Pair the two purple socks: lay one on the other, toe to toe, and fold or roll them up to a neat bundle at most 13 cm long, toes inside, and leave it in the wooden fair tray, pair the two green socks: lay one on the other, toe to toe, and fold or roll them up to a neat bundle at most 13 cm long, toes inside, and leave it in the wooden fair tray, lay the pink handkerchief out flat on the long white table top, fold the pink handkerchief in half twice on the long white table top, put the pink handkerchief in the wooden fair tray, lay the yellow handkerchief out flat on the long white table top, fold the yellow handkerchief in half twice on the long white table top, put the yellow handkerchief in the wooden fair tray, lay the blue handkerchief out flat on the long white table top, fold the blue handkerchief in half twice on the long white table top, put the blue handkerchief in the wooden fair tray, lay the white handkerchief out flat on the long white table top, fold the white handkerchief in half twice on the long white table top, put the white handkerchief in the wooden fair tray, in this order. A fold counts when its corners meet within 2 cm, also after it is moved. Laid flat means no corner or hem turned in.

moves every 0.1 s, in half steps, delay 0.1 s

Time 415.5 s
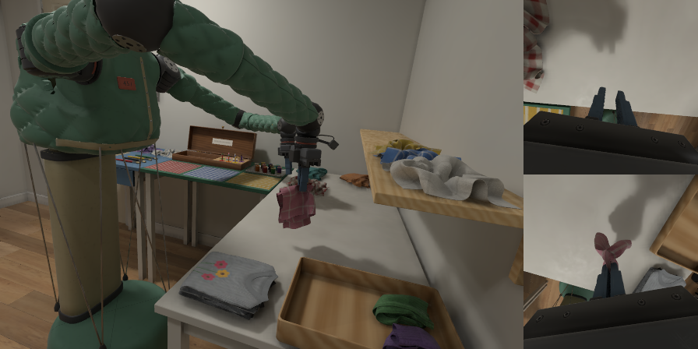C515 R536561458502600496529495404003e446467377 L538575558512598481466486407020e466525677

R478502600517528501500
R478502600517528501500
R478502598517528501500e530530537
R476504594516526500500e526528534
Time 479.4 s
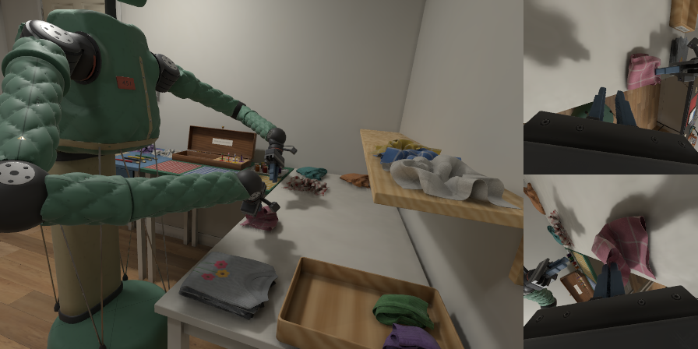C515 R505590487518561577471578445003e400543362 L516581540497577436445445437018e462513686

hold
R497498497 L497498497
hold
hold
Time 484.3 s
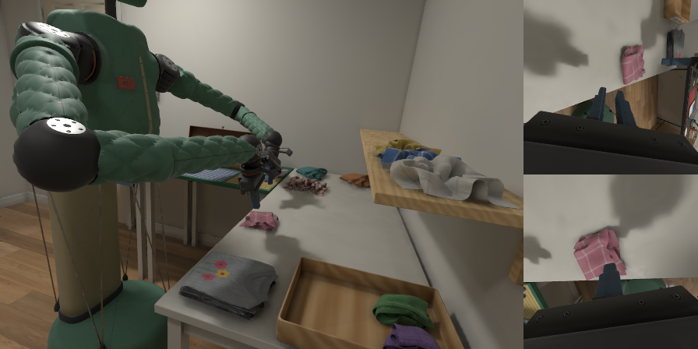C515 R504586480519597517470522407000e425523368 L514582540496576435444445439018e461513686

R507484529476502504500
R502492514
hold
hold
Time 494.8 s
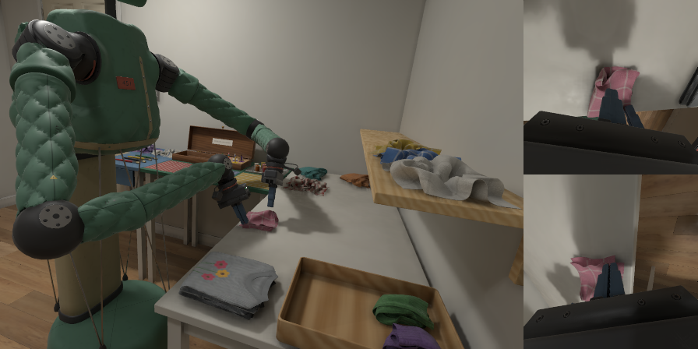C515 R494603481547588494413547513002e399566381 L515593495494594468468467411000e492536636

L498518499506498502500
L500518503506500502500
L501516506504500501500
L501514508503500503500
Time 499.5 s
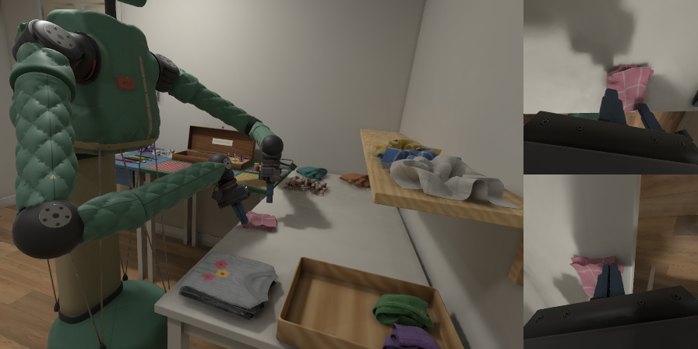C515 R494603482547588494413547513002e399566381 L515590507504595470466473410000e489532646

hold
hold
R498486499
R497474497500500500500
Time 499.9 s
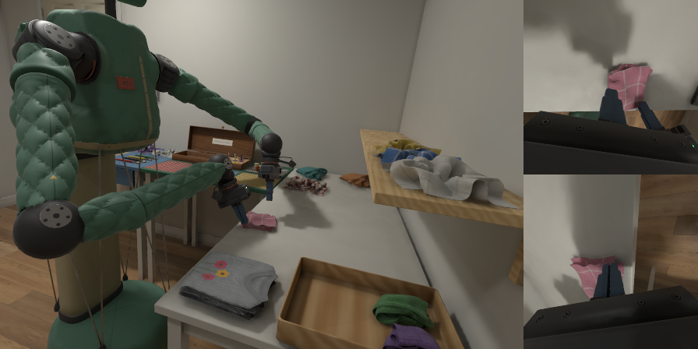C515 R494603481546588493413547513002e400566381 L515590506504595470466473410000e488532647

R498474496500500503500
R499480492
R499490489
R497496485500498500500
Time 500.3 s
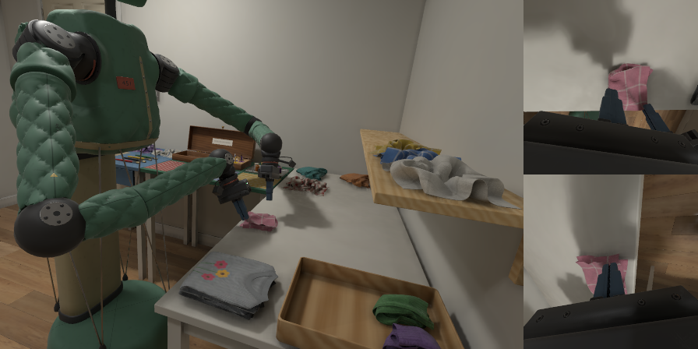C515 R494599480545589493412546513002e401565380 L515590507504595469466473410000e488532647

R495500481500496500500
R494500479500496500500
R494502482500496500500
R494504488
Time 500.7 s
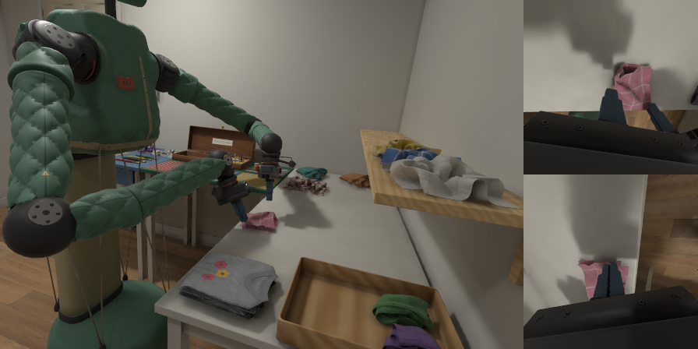C515 R494599476545589495411545511002e398563377 L515590506504595470466473410000e488532647

R498512493
R498518499e500500500
R499512502
hold
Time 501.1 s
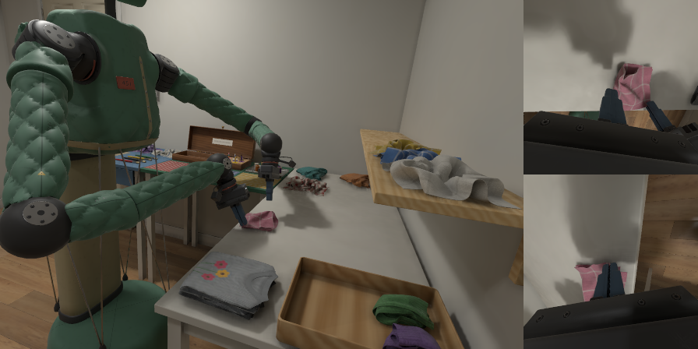C515 R494603476545589495411545510002e397563376 L515590506504595469466473410000e488532647

hold
hold
R502476504500498500500 L501476527501504493510
R508452509500496503500 L506458556500506484513
R514438511502496504500 L509450569499506479500
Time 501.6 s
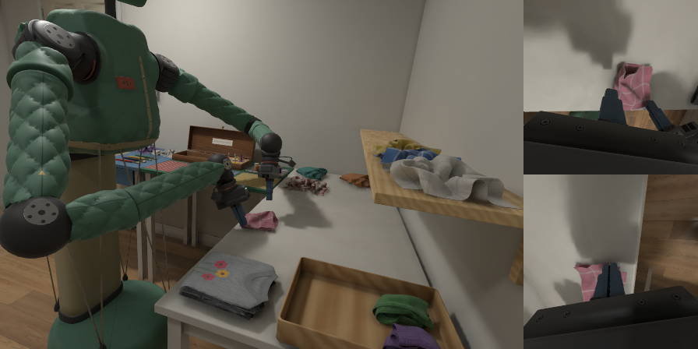C515 R494600476545589495411545510002e399562376 L516587510507595470464474411004e486529653

R514440511501496506500 L504454565499506479507e476458558
R517438508 L503458557499508479500
R521436506499498504500e546474506 L504462549499508482504
R523434506501496506500e551472507 L500466544498508483500
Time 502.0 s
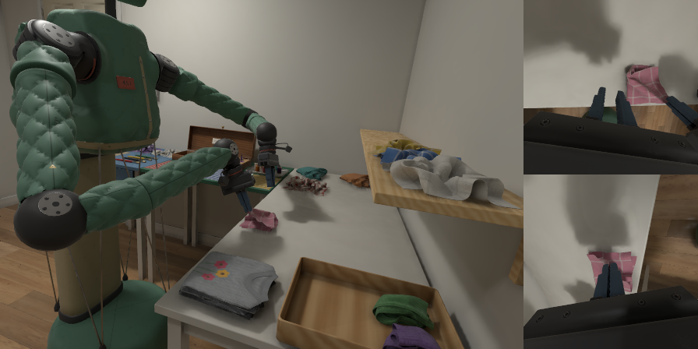C515 R498587479542591496410542508002e407558378 L517578523519593468455479413024e481520665

R528430507502496504500e551470510 L499470543497508485504
R533426506502496504500 L496472543497510485500
R536424506499494504500 L495472542497510485504
R539424503499494504500 L494476536498510486500
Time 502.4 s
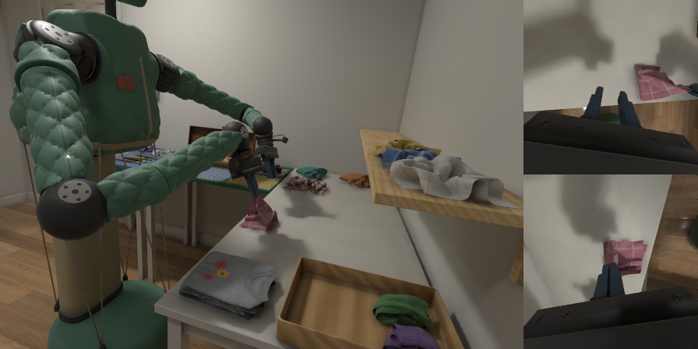C515 R505573480538592498408538505002e417552380 L517572533528589465448483416032e473514676

R542422503500496503500 L495478532498510486504
R542424503502496504500 L496480520497510485500
R540428504501496506500 L496482512497510485500
R539430503500494503500e549458516 L495484503496508489500
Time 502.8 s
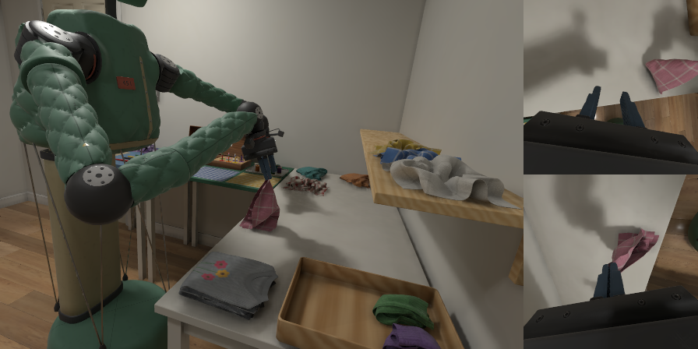C515 R513559481536593499407536502002e425546382 L517569538534586461441487420036e469510681

R539430503500494500500 L496486499496508492500
R536434500500494500500 L495488496496508492500
R534434502500494500500 L497488495496508492503
R536434500500494497500 L496488492498508493500
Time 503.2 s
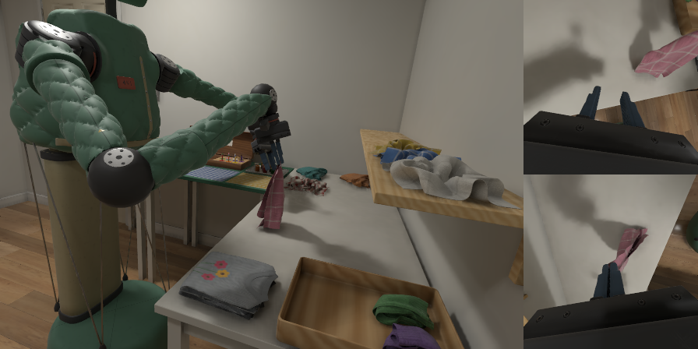C515 R522544482534594501406534497002e436536386 L516566539537582456435490425036e466508684

R534436502500494497500 L493488489498508493500
R536434500500494500500 L491490482496508492500
R536436500500494500500 L491492480496508492500
R536436500500494500500e535448510 L490492474498508493500
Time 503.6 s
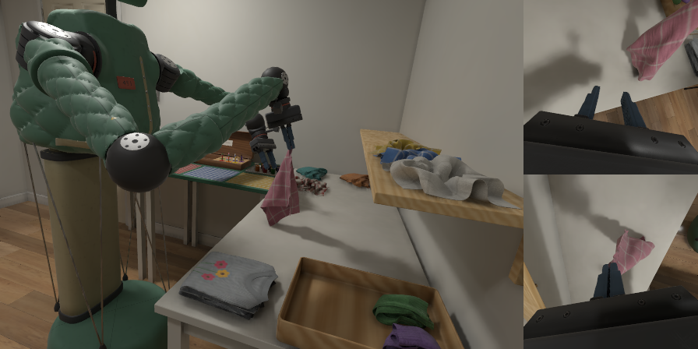C515 R530531482534594502406534493002e443528388 L516565536539579452430492429039e466509684

R531444500e532428498 L490494474498506493500
R520462498501498498500e521444494 L492496481499504494500
R504484498501498498500 L493496492
hold
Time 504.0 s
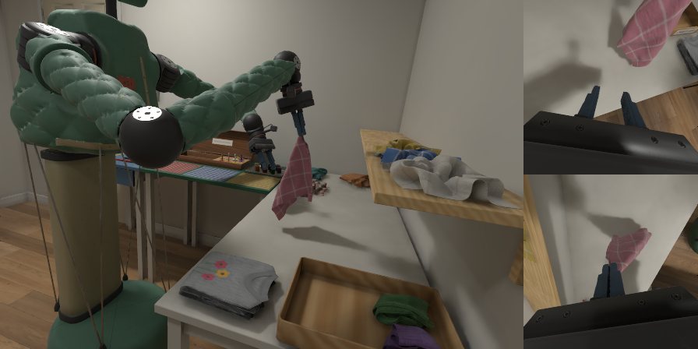C515 R536522482534594503407535491002e447518387 L514564532540577450427494432039e467511682

hold
hold
hold
hold
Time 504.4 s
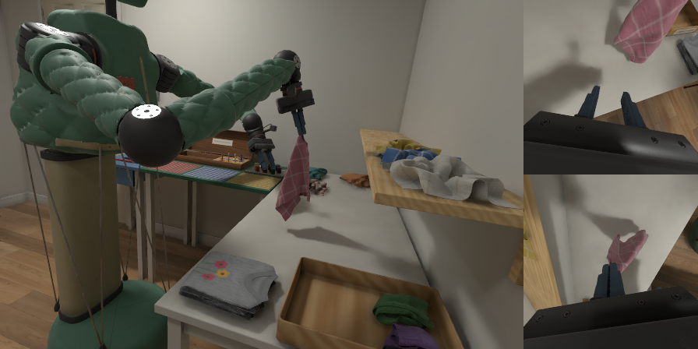C515 R536522483535594504407535491002e447518387 L514564532540577450427494432039e467511682

L497498497
hold
hold
hold
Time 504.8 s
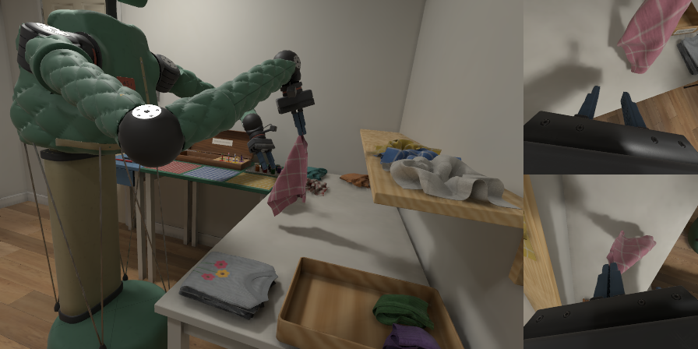C515 R536522483535594504407535491002e447518387 L514564532540577450427494432039e467511682

hold
hold
hold
hold
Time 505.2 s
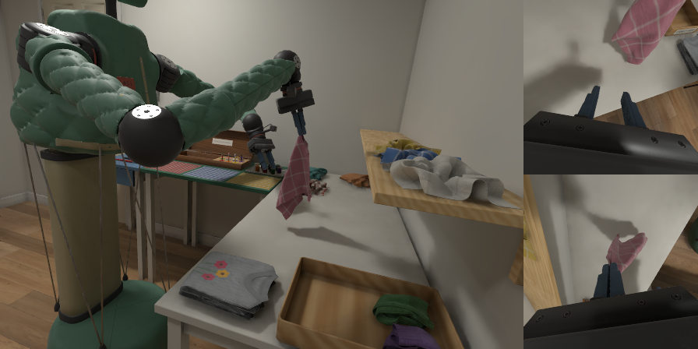C515 R536522483535594504407535491002e447518387 L514564532540577450427494432039e467511682

hold
hold
hold
hold
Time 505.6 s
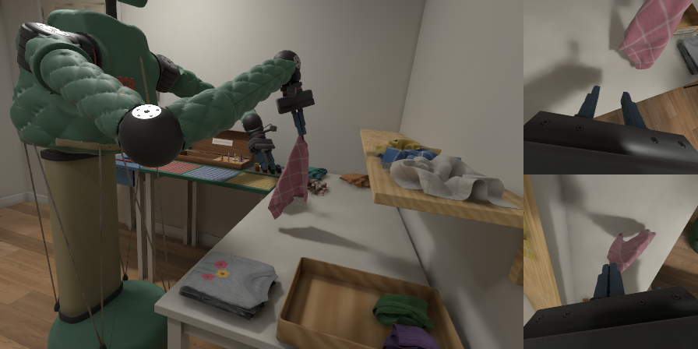C515 R536522483535594504407535491002e447518387 L514564532540577450427494432039e467511682

hold
hold
hold
hold
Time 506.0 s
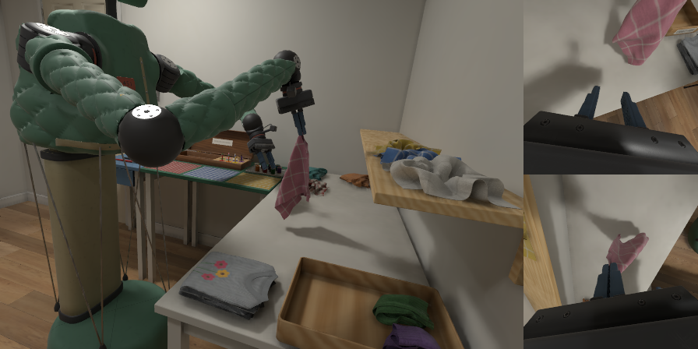C515 R536522483535594504407535491002e447518387 L514564532540577450427494432039e467511682

hold
hold
hold
hold
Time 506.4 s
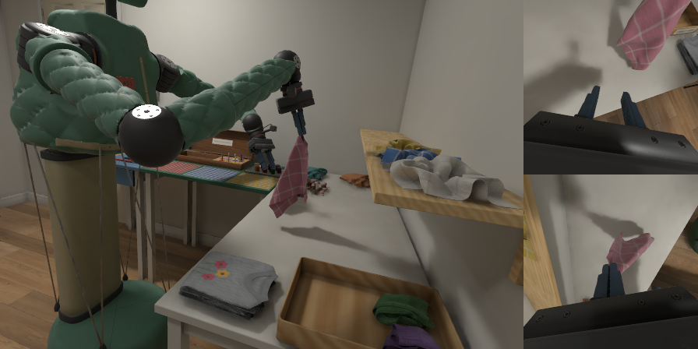C515 R536522483535594504407535491002e447518387 L514564532540577450427494432039e467511682

hold
hold
hold
hold
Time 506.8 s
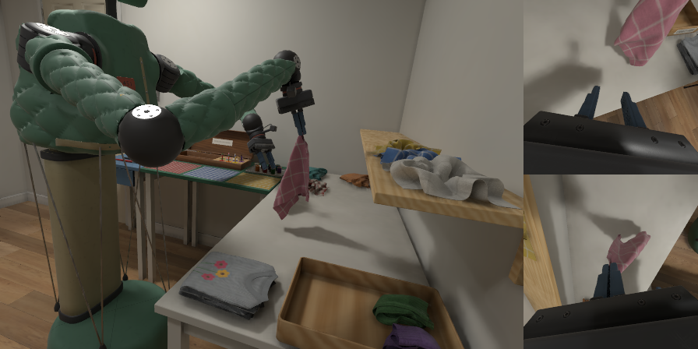C515 R536522483535594504407535491002e447518387 L514564532540577450427494432039e467511682

hold
hold
hold
hold
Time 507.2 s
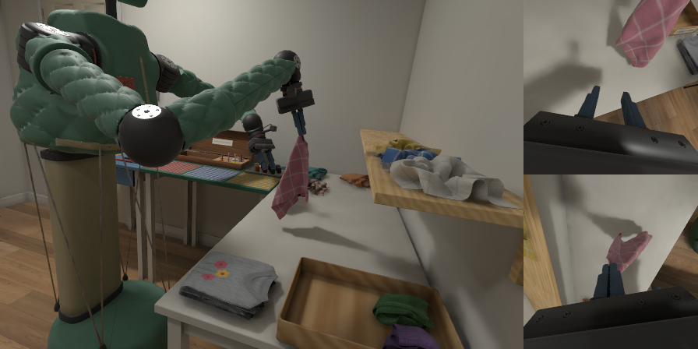C515 R536522483535594504407535491002e447518387 L514564532540577450427494432039e467511682

hold
hold
hold
hold
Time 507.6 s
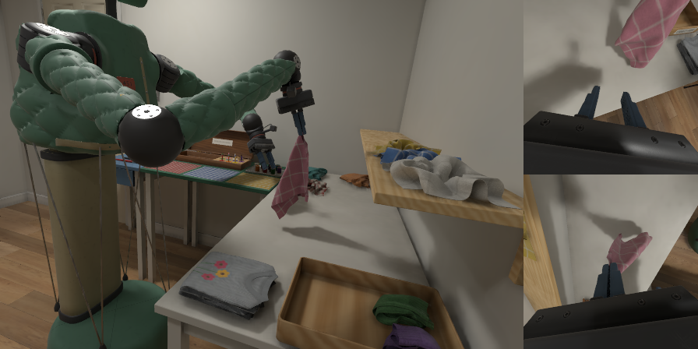C515 R536522483535594504407535491002e447518387 L514564532540577450427494432039e467511682

hold
hold
hold
hold
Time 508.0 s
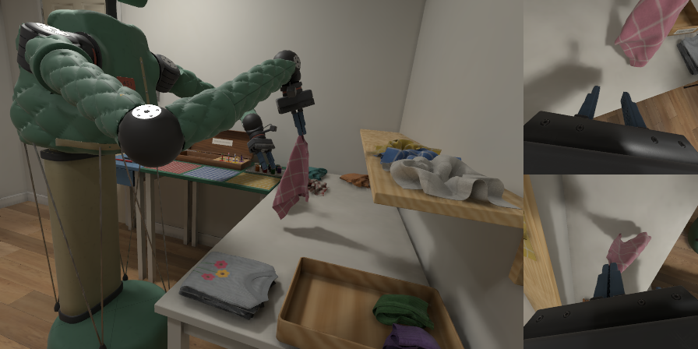C515 R536522483535594504407535491002e447518387 L514564532540577450427494432039e467511682

hold
hold
hold
hold
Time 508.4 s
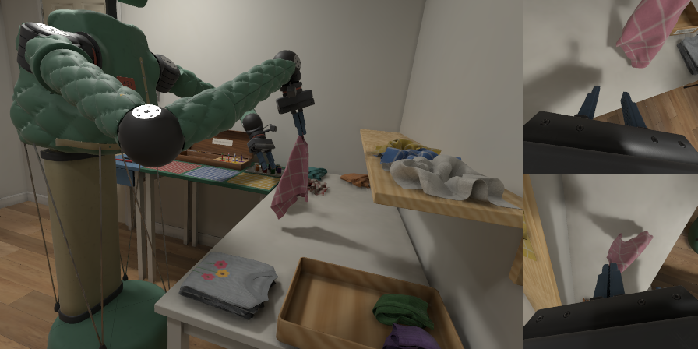C515 R536522483535594504407535491002e447518387 L514564532540577450427494432039e467511682

hold
hold
hold
hold
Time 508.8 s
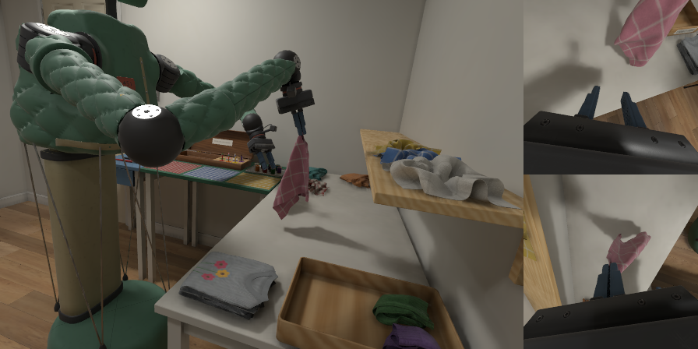C515 R536522483535594504407535491002e447518387 L514564532540577450427494432039e467511682

hold
hold
hold
hold
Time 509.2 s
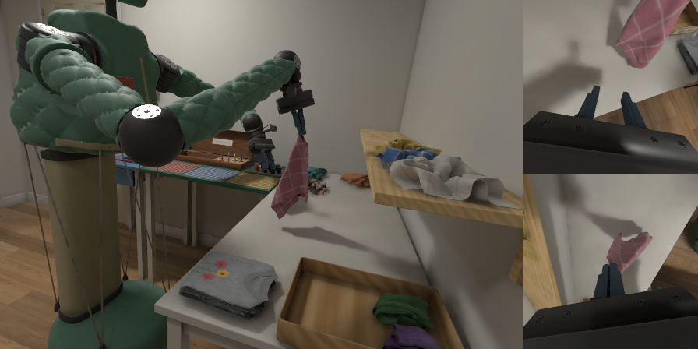C515 R536522483535594504407535491002e447518387 L514564532540577450427494432039e467511682

R495496496497488503500 L500494500499494504500
R494496495495474506500 L503492503500488510500e513498487
R494496495495468506500 L506492502503486513500
R494496495495468506500 L507494503503486513500
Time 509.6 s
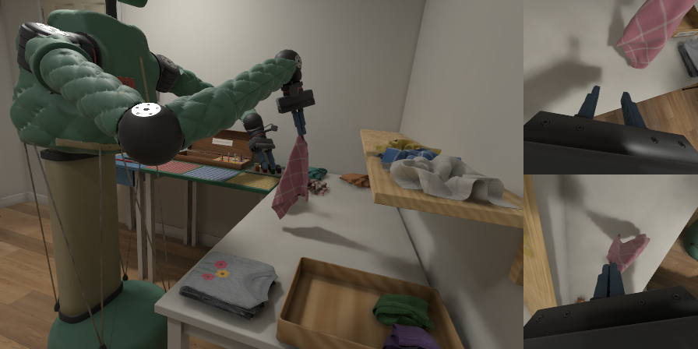C515 R536522482531595505407532479002e447516386 L515564532539579452431490428039e469510681

R492496494495468506500 L509494502503486513500
R492496494495470506500 L507494503501486511500
R494496495495470506500 L506492502501484511500
R494496495495468506500 L506492502503484513500
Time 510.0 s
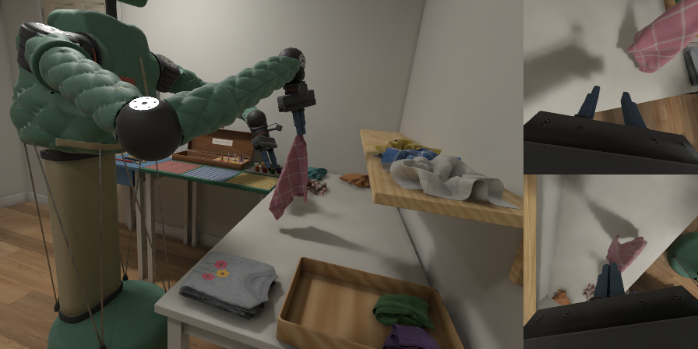C515 R535522481525596508413526458002e447513385 L517563533537583457440486421039e471511679

R491496495495468506500 L507494501503486513500
R491496495495470506500 L508494499503486513500
R494496495495470506500 L508494499501486511500
R494496495495468506500e508472499 L507494501501486511500
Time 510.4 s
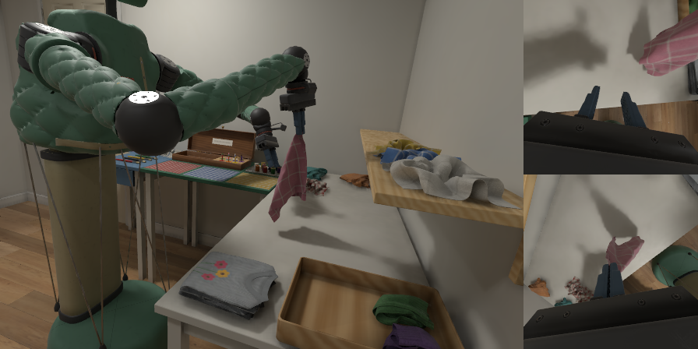C515 R534521481520598509423521441002e447511384 L519562533534586462449482416039e473511677

R493496497495468506500e506452489 L507496501503486513500
R492494494495470506500e508460496 L508496499503486513500
R492496494497470507500e509482505 L510496498501486511500
R494498495497468507500 L508496499501484511500
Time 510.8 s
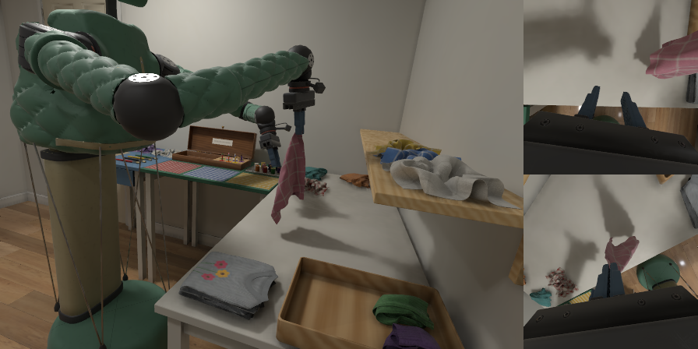C515 R533521480512599509439514422002e448503382 L522562534529590467462479410039e476512674

R494496495495468506500 L508496499503484513500
R493496497495468506500e511472506 L511496499503486513500
R493496497495470506500e508456499 L510496498503486513500
R494494495493470505500e510460503 L510496498501486511500
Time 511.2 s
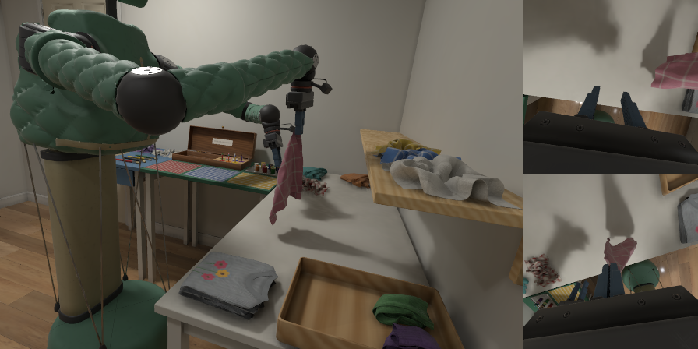C515 R532521479505600508458509410002e449496382 L524562534524593471473477406039e479513671

R492496494494470501500 L510498498497482513500
R494496495494472498500 L511498496496478515500
R495498493494474495500 L512498494493476515500e511504486
R497498495494474495500 L511498493493478515500
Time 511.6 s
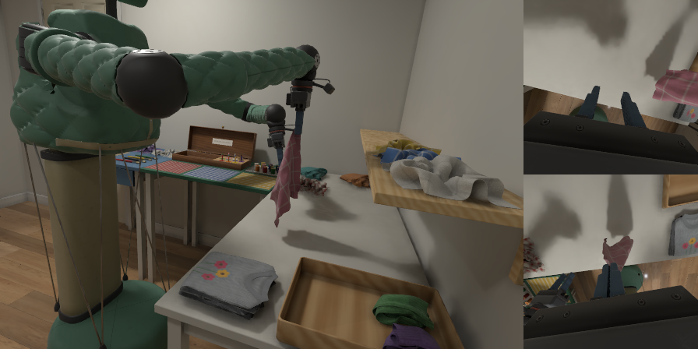C515 R532521478503600505476505403002e450493382 L527562533519594472487474404039e480514669

R494498495493472497500 L514498496493478515500
R493496497493474497500 L515498494494478513500
R494496498494472495500 L516498493494476513500
R495496496494472495500 L516498493493476515500
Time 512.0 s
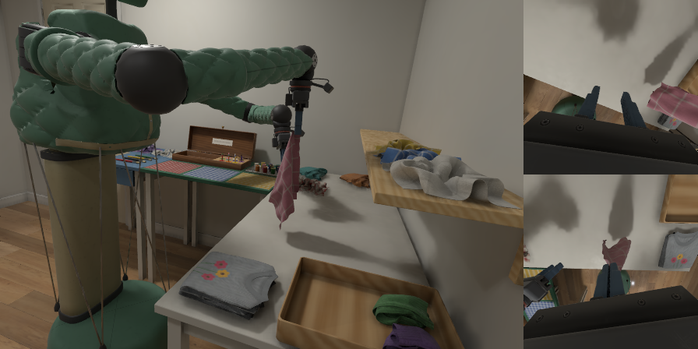C515 R531521477506600500497500400002e449491381 L530562532513594470508469405039e481514667

R494496495494474495500 L515498491493476515500
R493496497494474495500 L516500493493476515500
R493496497493472497500 L513500493493478515500
R495498496493474497500 L512498494494478513500
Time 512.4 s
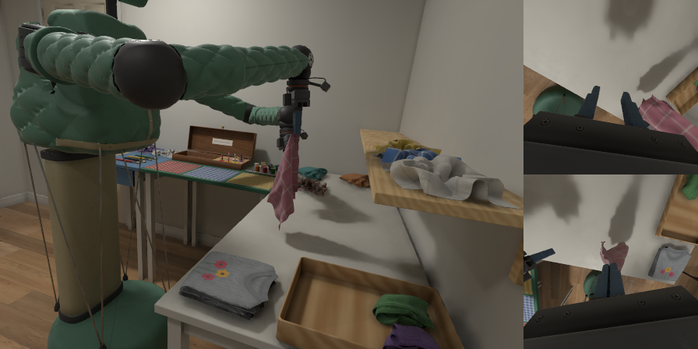C515 R531521477509600497515496401002e449490380 L534563531508594467526466410039e482516666

R494496498494474495500 L511498493494478513500
R494496498494472495500 L511498493493476515500
R494496498497472495500 L509498492493476515500
R496498499499472492500 L508498491493476515500
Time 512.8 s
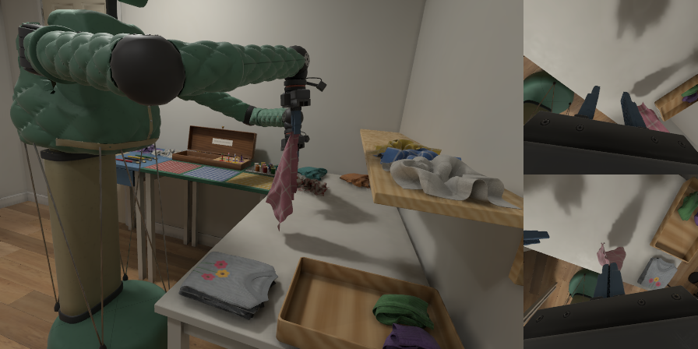C515 R530521477513599494536489407002e448488379 L537563530504593463546466418039e482518664

R496498499500472490500 L508498491492478514500
R494498498502470491500 L506498489492478514500
R494496498501470493500 L504500488492478514500
R496498499501470493500 L504500488492478514500
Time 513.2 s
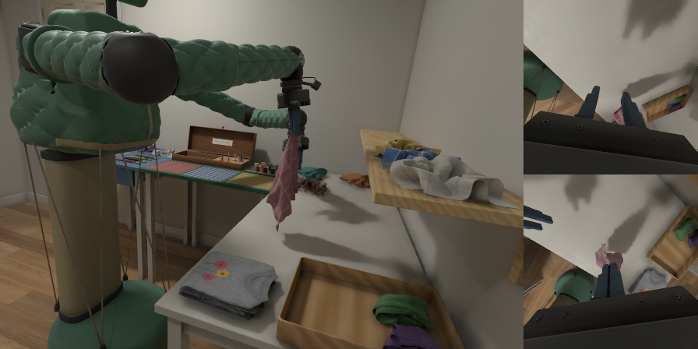C515 R530521477520598497551487415002e446488377 L539563528500591459561467428039e482520664

R496498502501470493500 L506498489492478514500
R496498499502470491500 L504498488493478512500
R496498499502470491500 L503500487493476512500
R493498499502472491500 L501500486492476514500
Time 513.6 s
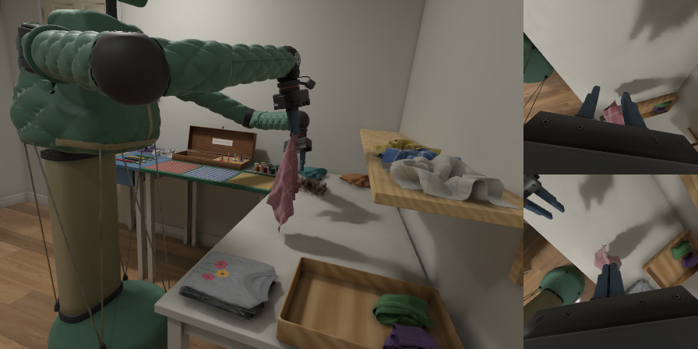C515 R529521477526597503570484430002e442489373 L541564525499588453576470442039e482522663

R494498501501472493500 L503498487492478514500
R496498499501472493500 L502498488492480514500
R496498499499482494500 L499498492495488509500
R496498499500494497500
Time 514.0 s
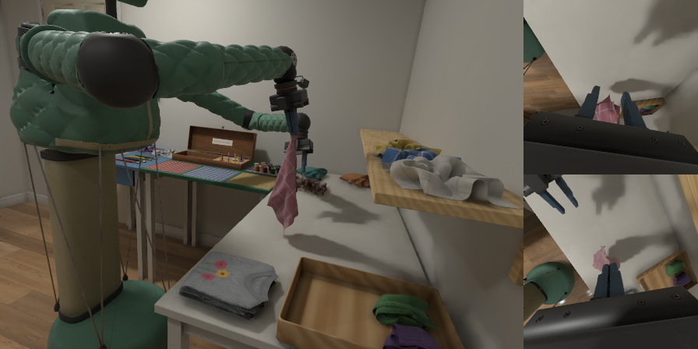C515 R529522477529595509580481444002e440490371 L542564523498585448586475456039e481524662

hold
R497496500
hold
hold
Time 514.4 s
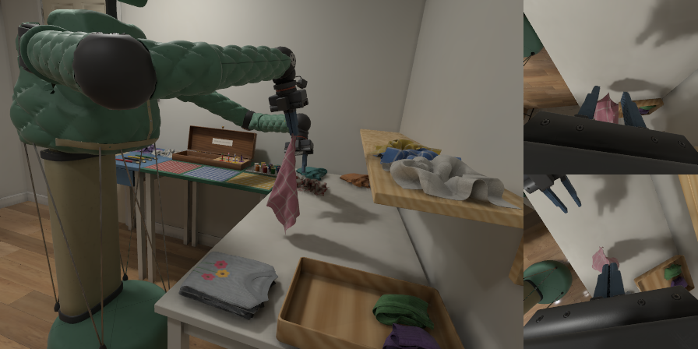C515 R529522477530595509582480446002e440490370 L542564523497585447587476457039e481524662

hold
hold
hold
hold
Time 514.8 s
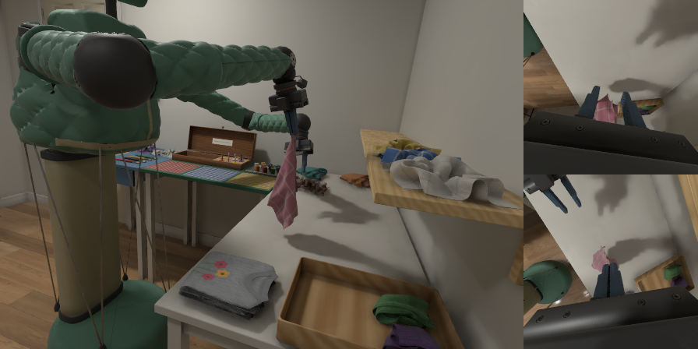C515 R529522477530595509582480446002e440490370 L541564523497585447587476457039e481524662

hold
hold
hold
hold
hold
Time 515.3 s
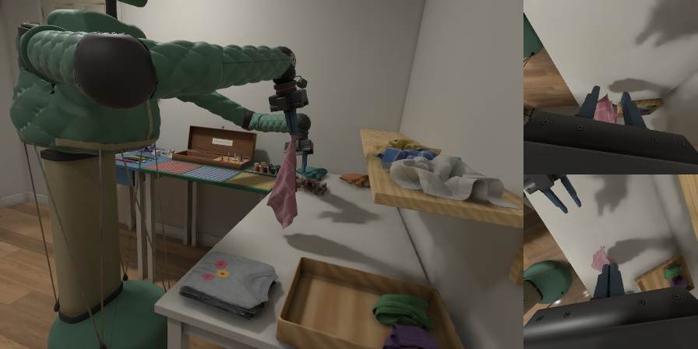C515 R529522477530595509582480446002e440490370 L541564523497585447587476457039e481524662

hold
hold
hold
hold
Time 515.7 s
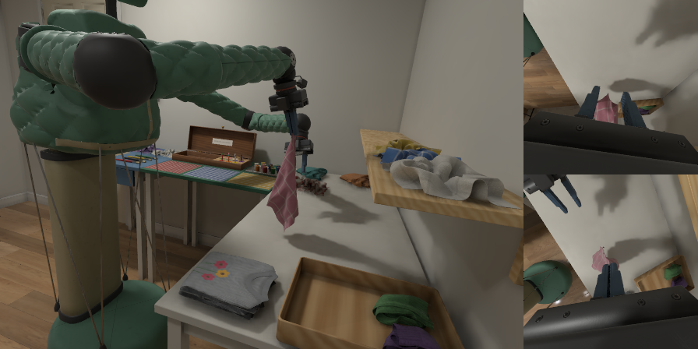C515 R529522477530595509582480446002e440490370 L541564523497585447587476457039e481524662

hold
hold
hold
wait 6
R494498501500490500500 L492500488496502505500
